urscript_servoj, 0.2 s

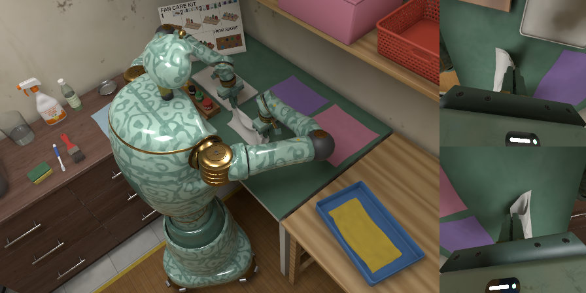R joints 91 29 -100 114 -128 87 -26, 402 -60 96, 1 12 -99, -100 3 -1, 3. L joints 94 47 -104 120 -123 82 -42, 409 163 96, 0 -13 -99, 100 -3 1, 3. Torso joints 301. Base. Camera -166 -788 1237, 27 56 -79, 80 -59 -14
servoj([1.5890, 0.5016, -1.7475, 1.9976, -2.2309, 1.5256, -0.4612]) # right
rq_move(249) # right
servoj([1.6373, 0.8240, -1.8107, 2.0902, -2.1499, 1.4329, -0.7264]) # left
rq_move(248) # left
set_torso([0.301])
set_base([0.000, 0.000, 0.0000])

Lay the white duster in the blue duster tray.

servoj([1.6370, 0.5270, -1.7165, 2.1019, -2.2034, 1.5778, -0.4154]) # right
rq_move(255) # right
servoj([1.6933, 0.8507, -1.7853, 2.1952, -2.1308, 1.4983, -0.6846]) # left
rq_move(243) # left
